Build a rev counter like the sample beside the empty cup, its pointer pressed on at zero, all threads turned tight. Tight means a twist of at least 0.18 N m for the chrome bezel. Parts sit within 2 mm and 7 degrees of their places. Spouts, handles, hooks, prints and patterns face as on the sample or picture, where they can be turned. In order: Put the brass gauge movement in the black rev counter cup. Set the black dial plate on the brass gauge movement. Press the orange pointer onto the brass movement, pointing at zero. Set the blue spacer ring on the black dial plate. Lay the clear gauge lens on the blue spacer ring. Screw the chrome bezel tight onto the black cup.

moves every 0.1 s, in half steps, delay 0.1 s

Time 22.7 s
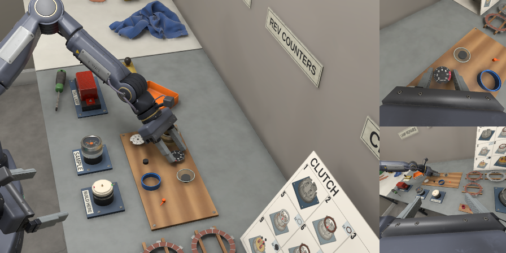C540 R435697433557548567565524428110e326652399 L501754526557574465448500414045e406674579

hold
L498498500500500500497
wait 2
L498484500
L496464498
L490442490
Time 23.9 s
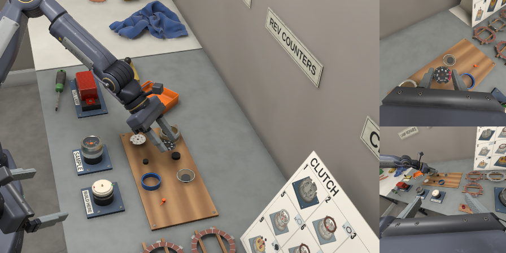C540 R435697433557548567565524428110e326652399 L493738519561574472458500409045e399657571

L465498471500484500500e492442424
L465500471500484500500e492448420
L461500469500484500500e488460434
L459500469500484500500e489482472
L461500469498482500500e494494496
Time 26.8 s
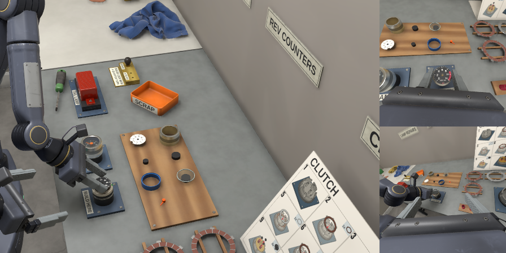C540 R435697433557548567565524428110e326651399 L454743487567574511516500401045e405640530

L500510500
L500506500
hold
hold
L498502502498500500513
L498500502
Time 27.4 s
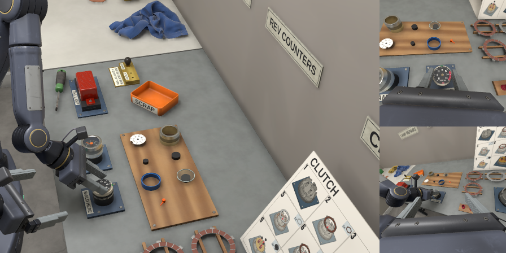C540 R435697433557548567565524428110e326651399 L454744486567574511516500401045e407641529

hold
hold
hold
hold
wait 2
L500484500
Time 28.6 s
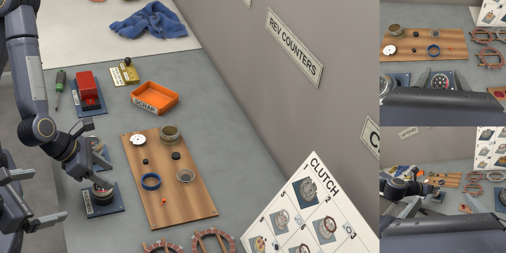C540 R435697433557548567565524428110e326651399 L460736486566574513519500402058e403639532

L612498501500482500500
L608504501500482500500
L590522501500486500500
L568538498500492498500
L540542499500496498500
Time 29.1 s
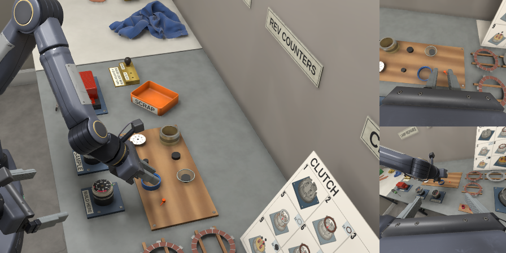C540 R435697433557548567565524428110e326651399 L488737486562575523534500406024e417648527

L512534500
L500520500
hold
hold
hold
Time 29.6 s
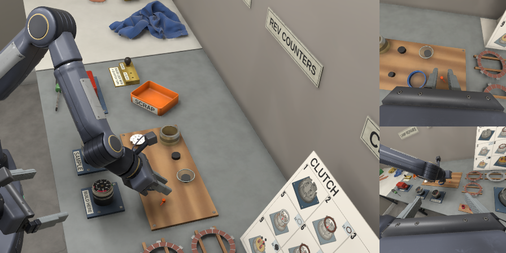C540 R435697433557548567565524428110e326651399 L494745486562575524536500407024e423653524

hold
hold
L496498502
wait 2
L498498500
hold
L498500500
L500512500
L500526500
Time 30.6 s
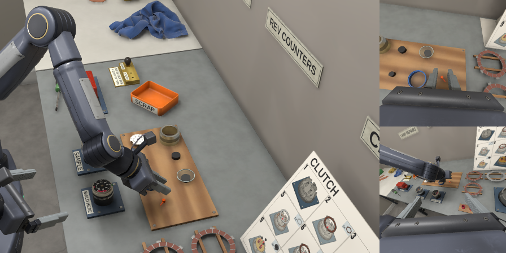C540 R435697433557548567565524428110e326651399 L493745486562575524535500406024e423653524

L500534502
L498534502
L498528502
L498522500
L498514500
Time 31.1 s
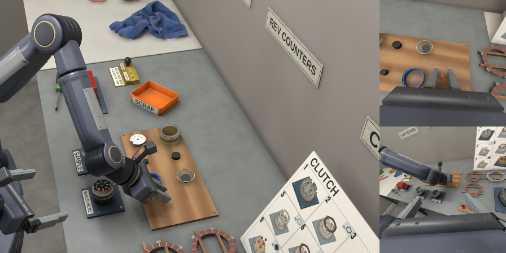C540 R435697433557548567565524428110e326651399 L494753486562575524535500406024e427657522

L498508500
hold
hold
L498498502500500500482
hold
hold
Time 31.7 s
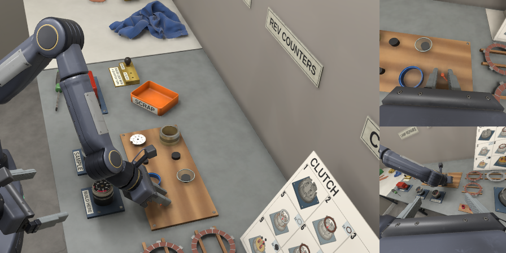C540 R435697433557548567565524428110e326651399 L493755486562575524535500406024e428658521

L500498500
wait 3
L498498500500500500497
hold
hold
L498484502
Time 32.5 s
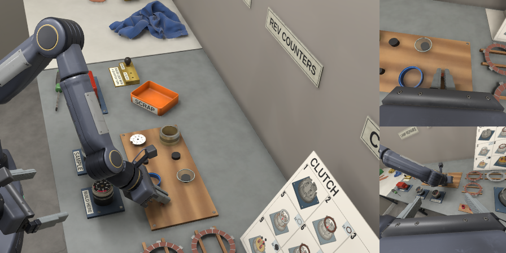C540 R435697433557548567565524428110e326651399 L494755486562575524535500406008e428658521

L496466502
L492442500
L486424500500502498500
L474436501500510500500
L468456501500520500500
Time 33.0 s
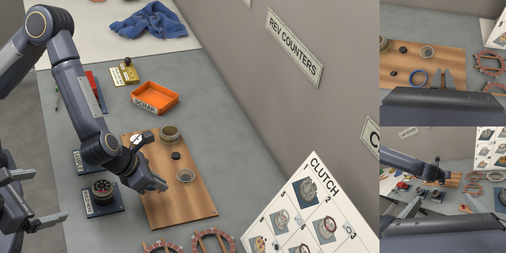C540 R435697433557548567565524428110e326651399 L492742486563574523534500406008e422652524

L470474501500530500500
L478488501500536500500
L480492499500538500500
L478494499500538500500
L474496499500538500500e471492543
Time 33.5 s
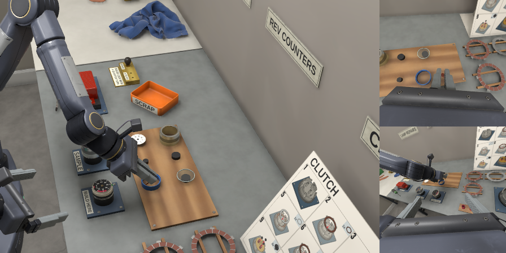C540 R435697433557548567565524428110e326651398 L485737485567574503504500400008e412645534

L470498499500538500500
L468500499500538500500
L466498499500538500500
L466498499500538500500
L466500499498538500500
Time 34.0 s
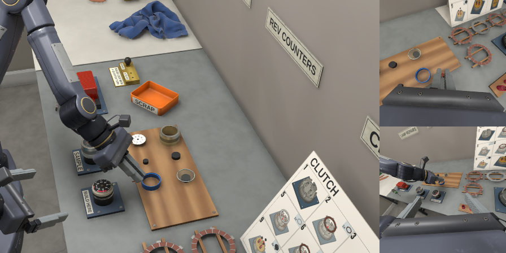C540 R435697433557548567565524428110e326652399 L477737485564574479468501405008e403642543

L466500501498538502500
L464500501500538502500
L468500499500536500500
L470502499500534498500
L472502499502534500500
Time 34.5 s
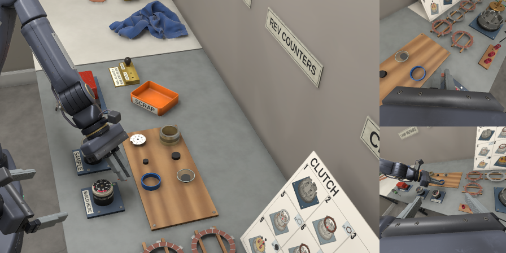C540 R435697433557548567565524428110e326652399 L468737485552574458438500422008e396641551

L470500499502536500500
L472500501500538500500
L474500499500540500500
L476500499500540500500
L480500499498540498500
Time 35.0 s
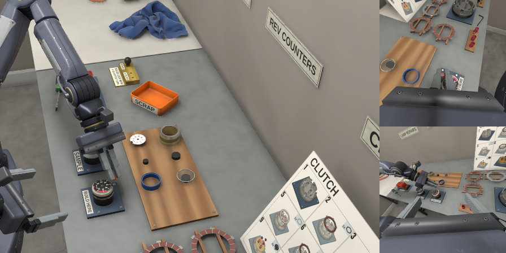C540 R435697433557548567565524428110e326652399 L460737485535575443415500447008e398659574

L478500499498534498500
L474502499500528500500
L470508499502520500500
L472516499
L482514501500502500500
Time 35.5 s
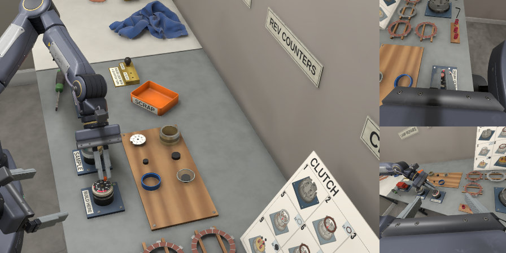C540 R435697433557548567565524428110e326652399 L454738485520574436404500471008e400676585

L492506500
hold
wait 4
L500500498
hold
hold
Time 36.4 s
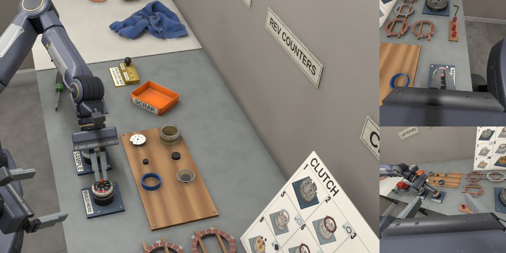C540 R435697433557548567565524428110e326652399 L452740485520574436404500471008e399676585

L500498500
L500500500
L500506498
L498508498
L498508498
L498508500
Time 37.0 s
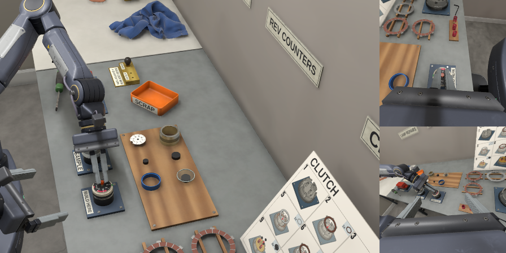C540 R435697433557548567565524428110e326652399 L452741484520574436404500471008e400677585

L498510500
L498510500
L500508500
L500512500
L500516500
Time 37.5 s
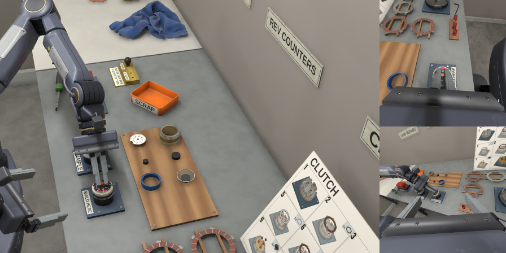C540 R435697433557548567565524428110e326651399 L452743485520574436404500471008e400678585

hold
hold
hold
L500508500
L498502500502500502514
L498500500
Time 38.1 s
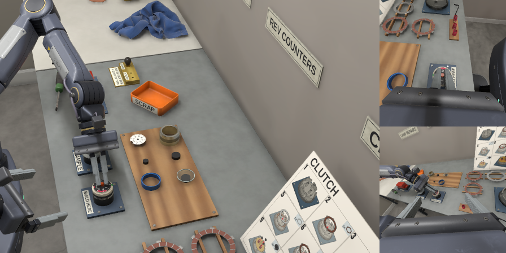C540 R435697433557548567565524428110e326652399 L452743485520574435404500471008e400678586

hold
hold
hold
hold
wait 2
L502486500
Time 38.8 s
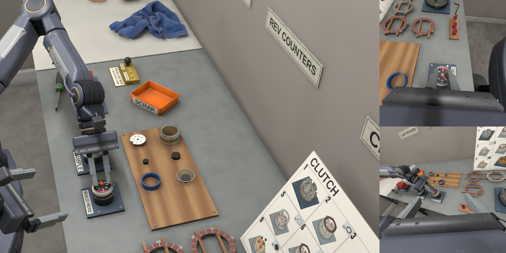C540 R435697433557548567565524428110e326652399 L452743485519574436404500471022e400678585

L504474502
L516468508502496500500
L530466515502490500540
L537476517500480500540
L534488515500470500540
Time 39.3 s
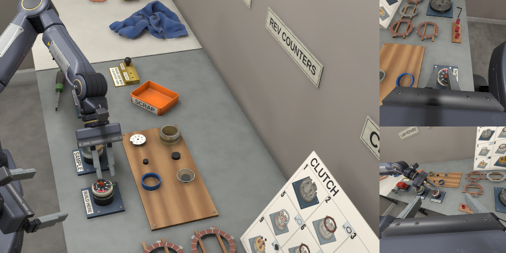C540 R435697433557548567565524428110e326652399 L456737486522575437405500468022e399675585

L537494517502466502540
L543496521502464502532
L549500525500464500500
L551500526500466500500
L549500525502466500500
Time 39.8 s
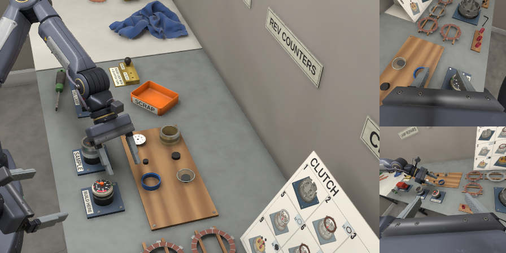C540 R435697433557548567565524428110e326652399 L468735492539575447420499440068e397663578

L545500523502464500500
L537504519502464500500
L531508517502468500500
L533522517500478500500
L533536517500488500500
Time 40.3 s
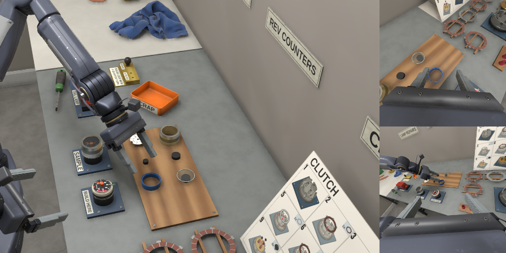C540 R435697433557548567565524428110e326652399 L479737498553576463443500418068e399652565

L520540511
L506530504
L500516502
hold
hold
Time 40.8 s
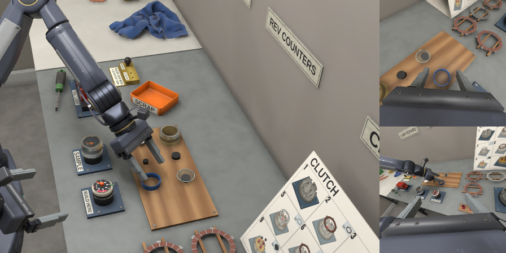C540 R435697433557548567565524428110e326652399 L484745500555576466447500415068e405653561

hold
L498512500
L498526500
L498532500
L498532500
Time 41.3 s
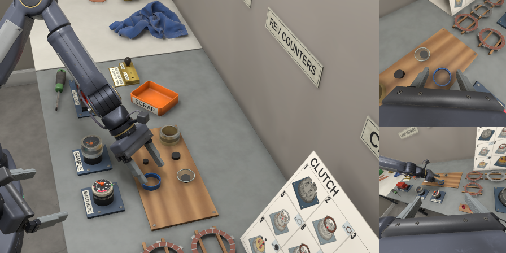C540 R435697433557548567565524428110e326652399 L484749500555576466447500415068e406653559

L498528500e518504487
L498522500e516514506
L498514500e510516514
L498506500e504510510
L498502500e502506504
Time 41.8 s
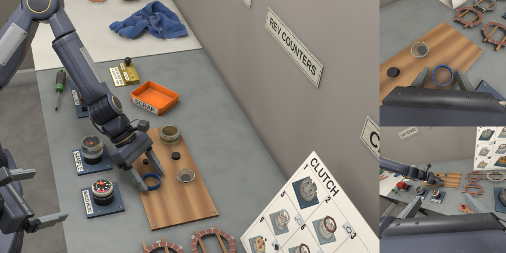C540 R435697433557548567565524428110e326651398 L484755500555576466447500415068e411655558

Le500502502
Le500500500
L498498500500500498483
hold
L498500500500500500500
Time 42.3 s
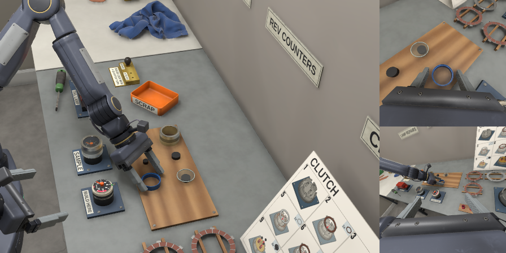C540 R435697433557548567565524428110e326651398 L484755500555576466447500415068e411656559

hold
hold
hold
hold
hold
L498484500500500500497
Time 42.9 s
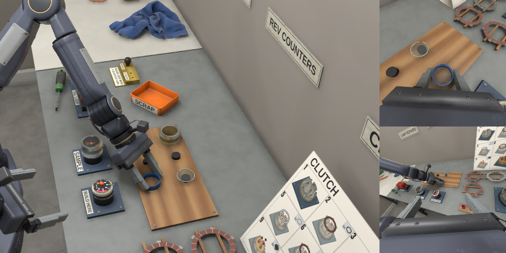C540 R435697433557548567565524428110e326651398 L484755500555576466447500415053e411656559

L498468500
L498456498e472468485
L494448496e467494525
L488448496
L470446487500496500500
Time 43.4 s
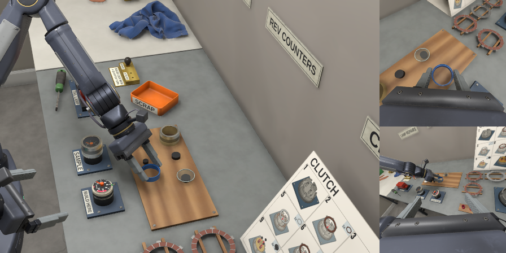C540 R435697433557548567565524428110e326651399 L483745500555576466447500415053e405651557

L441448472500488500500
L425462462500484500500
L423484462500484500500e456456451
L427500464500484502500e475478475
L427506464498482502500e488488484
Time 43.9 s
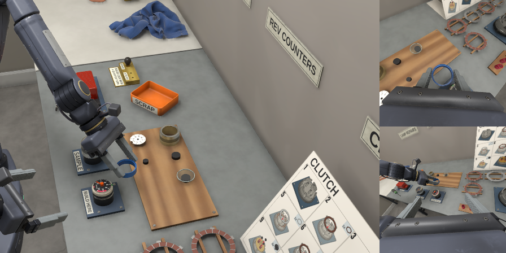C540 R435697433557548567565524428110e326651399 L467736492559576473457501410053e392639549

L433508468498482500500
L451512477
L474516487500496500500
L488512494
hold
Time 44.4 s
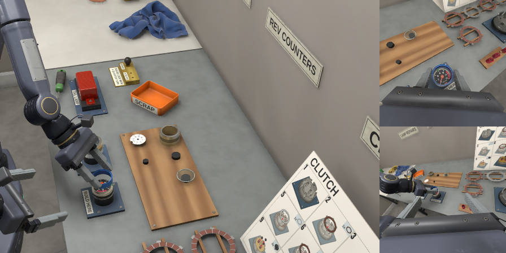C540 R435697433557548567565524428110e326651398 L454739486561576478467500406053e392637546

hold
hold
L500504502
L498508502
L498510500
L500508500
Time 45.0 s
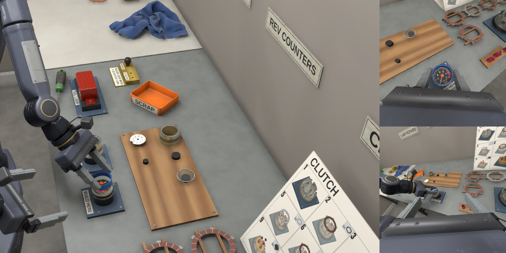C540 R435697433557548567565524428110e326651399 L454740486561576478467500406053e393638546

L500508500
L498508500
L498508500
L500508500
L500508500
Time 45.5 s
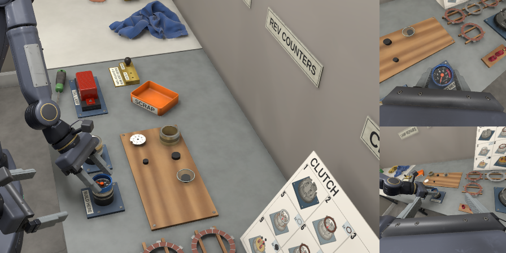C540 R435697433557548567565524428110e326651399 L454743486561576478467500406053e397640546

L498508500
hold
hold
L500500502500500500513
hold
hold
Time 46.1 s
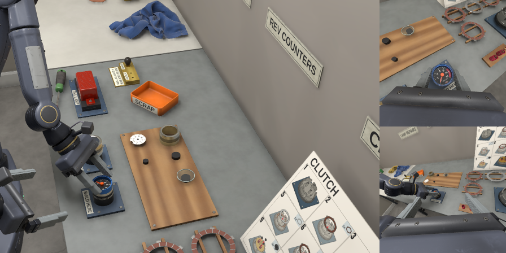C540 R435697433557548567565524428110e326651398 L454744486561576478467500406053e398641546

hold
L498498500
hold
hold
hold
L500484500
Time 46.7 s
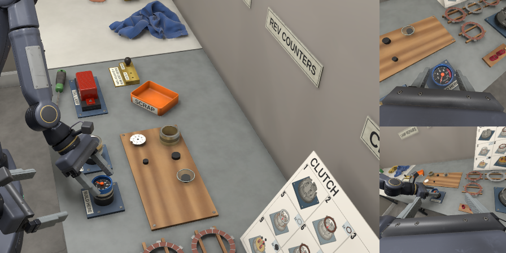C540 R435697433557548567565524428110e326651398 L454744486561576478467500406066e398640546

L506470502
L524460509500498500500
L547460519500492498497
L567474528498482494500
L585488535498474492500
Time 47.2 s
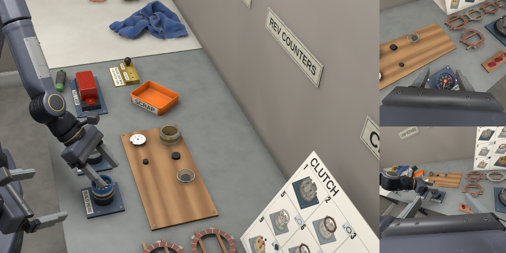C540 R435697433557548567565524428110e326651398 L459736488562576480469500405066e391637546

L595496537500474490500
L599498541500474490500
L599498541500474490500
L599498541500472490500
L593500537500472490500
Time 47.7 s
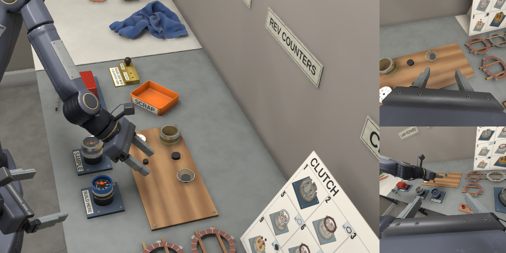C540 R435697433557548567565524428110e326651399 L485735498571570495493501400063e403643545

L585504535500472490500
L571522530500480492500
L555538522500490496500
L528540511
L508532504
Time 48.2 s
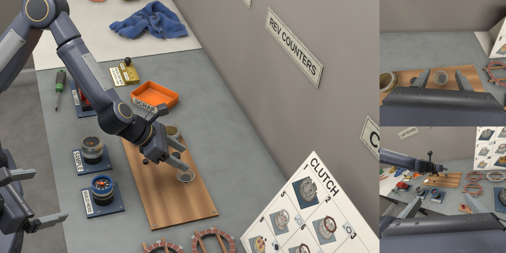C540 R435697433557548567565524428110e326651399 L506740507575566510513500401063e418652542

L498518500
hold
L498498500
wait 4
L496498500
hold
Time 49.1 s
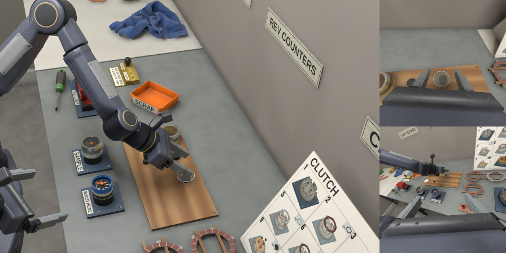C540 R435697433557548567565524428110e326651398 L508745507575566510513500401063e421655542

L498498500
hold
hold
L498510502
L500520502
L500528502
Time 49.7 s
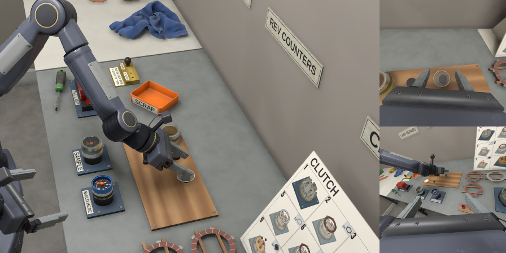C540 R435697433557548567565524428110e326651398 L508746507575566510513500401063e421655542

L498528500
L498524500
L498518500
L498510502
L498504500
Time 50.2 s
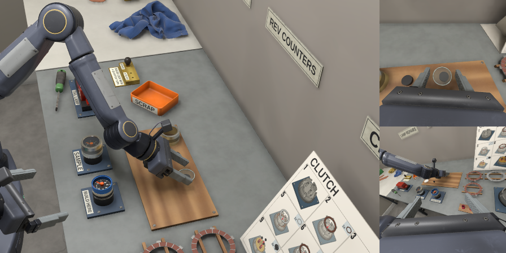C540 R435697433557548567565524428110e326651399 L508753507575566510513500401063e425660542

hold
hold
L498498500500500500484
hold
hold
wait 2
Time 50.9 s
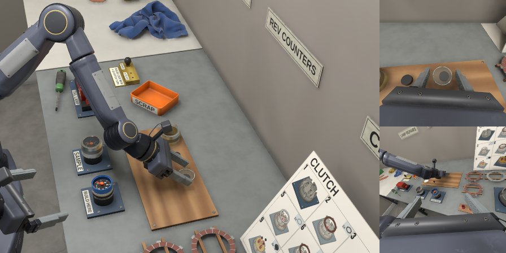C540 R435697433557548567565524428110e326651398 L508753507575566510513500401059e425660542

L498498500500500500497
hold
hold
L498484500
L498466500
L494444498
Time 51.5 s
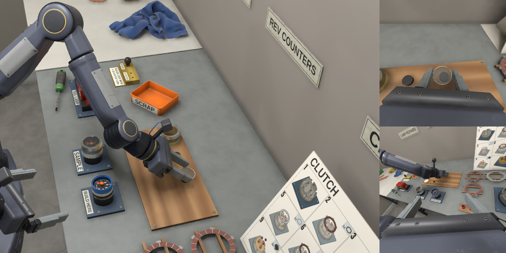C540 R435697433557548567565524428110e326651398 L508751507575566510513500401049e424659542

L482428495
L455430483
L427446472
L409470467
L399490461
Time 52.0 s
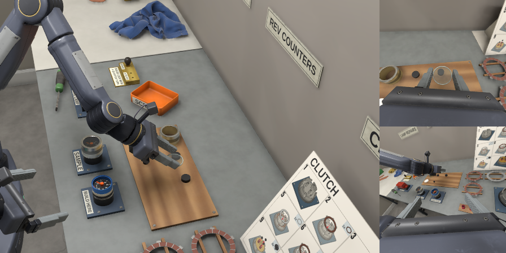C540 R435697433557548567565524428110e326651398 L496735503575566510513500401049e413648541

L399500461
L397500461
L399500463500498500500
L399502461
L407504463
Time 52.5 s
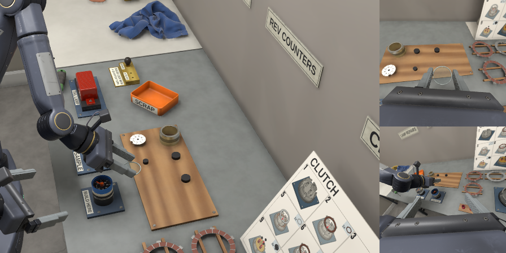C540 R435697433557548567565524428110e326651398 L469735493575565510513500401049e404641537

L419506470
L443512480
L470518489
L488514494
hold
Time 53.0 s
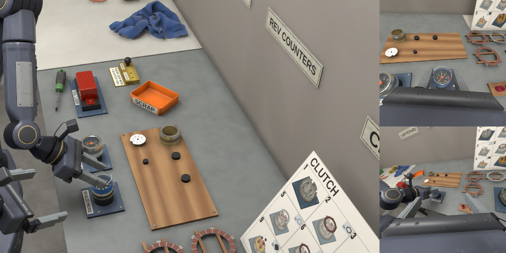C540 R435697433557548567565524428110e326651398 L453738487575565510514500401049e404639531

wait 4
L500500502
hold
hold
hold
L498502500
L498504500
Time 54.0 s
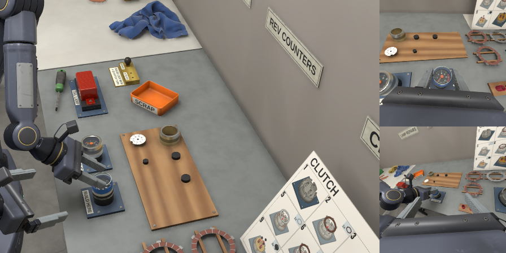C540 R435697433557548567565524428110e326651399 L453738486575565510514500401049e405640530

L500506502e512508502
L500508502
L498508500
L498506500
L500506500
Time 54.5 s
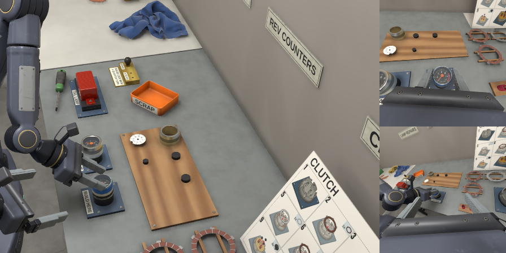C540 R435697433557548567565524428110e326651398 L453740486575565510514500401049e408641530

hold
hold
L498502502500500500513
hold
L498500502
hold
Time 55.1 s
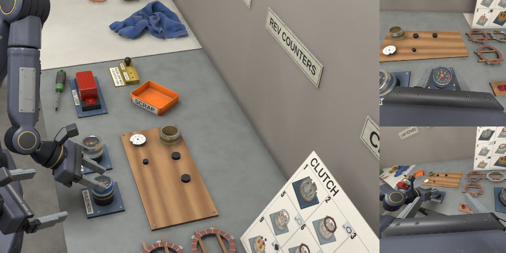C540 R435697433557548567565524428110e326651398 L453741486575565510514500401059e408641529

hold
hold
L504488506
L508478514
L515480526496496504500
L523488537492490510515
